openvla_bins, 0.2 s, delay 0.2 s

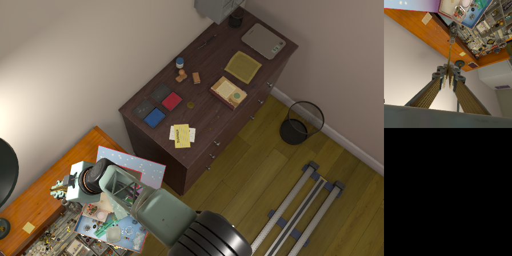R -488 228 1205, -71 25 66, -3 92 -38, 6. Base. Camera 1561, 6 -39 -92

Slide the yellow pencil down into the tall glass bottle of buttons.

127 129 128 128 128 128 0 128 128 128
